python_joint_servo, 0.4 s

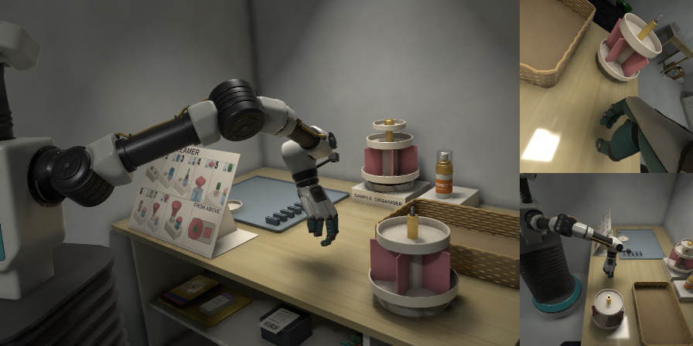R joints -36 119 70 -72 72 -57, 396 -587 875, 15 16 -98, -67 -71 -22, 24, tips 15 27 125, 23 66 125, 7 67 126, -9 40 66, -21 39 60. Torso joints 260. Base. Camera -749 -820 1399, 91 30 -28, 29 -95 -9
arm.servo_j([-0.622, 2.084, 1.218, -1.261, 1.249, -0.993])
arm.gripper.move(0.024)
arm.move_thumb(0.015, 0.027, 0.125)
arm.move_index(0.023, 0.066, 0.125)
arm.move_middle(0.007, 0.067, 0.126)
arm.move_ring(-0.009, 0.040, 0.066)
arm.move_little(-0.021, 0.039, 0.060)
torso.move(0.260)
base.move(0.000, 0.000, 0.000)

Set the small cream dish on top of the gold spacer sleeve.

arm.servo_j([-0.621, 2.085, 1.219, -1.262, 1.250, -0.992])
arm.gripper.move(0.025)
arm.move_index(0.023, 0.065, 0.125)
base.move(0.030, 0.001, 0.234)
